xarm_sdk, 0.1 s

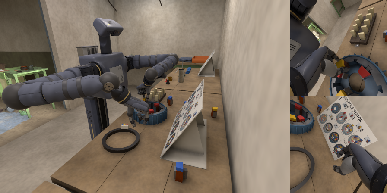R 449 -304 167, 0 1 -100, 70 71 0, 18, tips 15 24 125, 15 70 126, 6 43 74, -10 40 66, -21 39 60. L 285 69 115, -4 3 -100, 82 -57 -5, 10, tips 16 -29 124, 15 -65 125, 7 -45 63, -10 -43 56, -22 -42 51. Base. Camera 741 -792 505, -44 82 -36, 89 46 -4
right.set_servo_cartesian([449.3, -303.7, 166.5, 179.8, -0.2, 135.6])
right.set_gripper_position(159)
right.move_thumb(14.7, 23.6, 124.5)
right.move_index(15.4, 70.0, 125.6)
right.move_middle(6.5, 43.2, 73.8)
right.move_ring(-10.0, 40.4, 65.8)
right.move_little(-21.2, 38.8, 59.8)
left.set_servo_cartesian([284.8, 69.2, 114.6, -177.2, 0.1, 55.0])
left.set_gripper_position(90)
left.move_thumb(15.8, -29.5, 123.9)
left.move_index(15.5, -64.8, 124.9)
left.move_middle(6.9, -44.5, 62.8)
left.move_ring(-10.4, -43.2, 55.6)
left.move_little(-21.8, -41.6, 51.1)
base.move(0.0, 0.0, 0.0)

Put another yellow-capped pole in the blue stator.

right.set_servo_cartesian([449.1, -303.7, 166.6, 179.7, -0.2, 135.7])
right.set_gripper_position(162)
right.move_thumb(14.9, 23.8, 124.6)
right.move_index(15.3, 70.4, 125.6)
right.move_middle(6.5, 43.3, 74.0)
right.move_ring(-10.1, 40.6, 65.5)
right.move_little(-21.0, 38.7, 59.7)
left.set_servo_cartesian([283.9, 69.0, 111.6, -177.1, 0.1, 55.0])
left.set_gripper_position(0)
left.move_thumb(18.1, -48.4, 117.9)
left.move_index(17.9, -47.3, 119.2)
left.move_middle(6.9, -44.6, 62.8)
left.move_ring(-10.6, -43.6, 55.3)
left.move_little(-21.3, -41.5, 51.2)
